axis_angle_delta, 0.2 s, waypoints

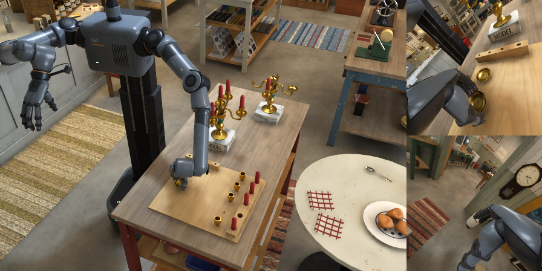R 608 -25 423, 0 0 -100, 100 0 0, 96, tips 17 -13 122, 29 106 123, 6 107 125, -18 107 121. L 432 419 36, -2 -1 -100, 83 55 -3, 48, tips 16 -11 124, 26 -76 125, 6 -76 125, -13 -40 66. Base. Camera 1480 807 1205, -75 -21 -63, -27 96 0

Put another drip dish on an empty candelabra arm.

right position: 0.0 0.0 0.0; rotation: -0.12 -0.99 -0.02 0.1; thumb: 0.0 0.0 0.0
left position: -0.5 1.4 2.8; rotation: 0.01 0.01 -1.00 2.3; gripper: 3.1; thumb: 0.1 -1.3 -0.2; index: 0.0 0.4 -0.1; middle: 0.0 0.4 -0.2; ring: 0.0 0.0 -0.3
base: 0.0 0.0 0.0
